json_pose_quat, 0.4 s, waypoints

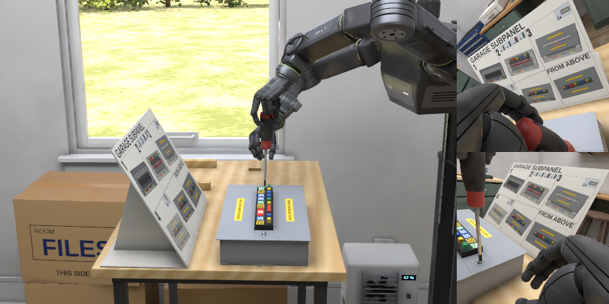R 512 9 114, -3 59 -81, 94 28 17, 18, tips 13 24 104, 20 54 105, 5 55 105, -8 34 56, -18 33 50. L 537 141 245, 0 -1 -100, -95 -31 0, 26, tips 12 -20 104, 20 -58 105, 5 -58 105, -8 -36 47, -18 -35 43. Base. Camera 861 1698 619, -14 -95 -27, -99 15 -1
{"right": {"position": [0.512, 0.009, 0.114], "rotation": [0.191, -0.548, -0.776, -0.247], "gripper": 0.018, "thumb": [0.013, 0.024, 0.104], "index": [0.020, 0.054, 0.105], "middle": [0.005, 0.055, 0.105], "ring": [-0.008, 0.034, 0.056], "little": [-0.018, 0.033, 0.050]}, "left": {"position": [0.537, 0.141, 0.245], "rotation": [0.005, 0.809, -0.588, 0.004], "gripper": 0.026, "thumb": [0.012, -0.020, 0.104], "index": [0.020, -0.058, 0.105], "middle": [0.005, -0.058, 0.105], "ring": [-0.008, -0.036, 0.047], "little": [-0.018, -0.035, 0.043]}, "base": [0.000, 0.000, 0.000]}

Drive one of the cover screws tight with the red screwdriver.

{"right": {"position": [0.511, 0.009, 0.114]}, "left": {"position": [0.540, 0.141, 0.243], "rotation": [-0.003, 0.685, -0.729, 0.005], "gripper": 0.011, "thumb": [0.014, -0.040, 0.098], "index": [0.020, -0.050, 0.104], "middle": [0.005, -0.047, 0.101], "ring": [-0.009, -0.036, 0.047], "little": [-0.017, -0.034, 0.043]}}
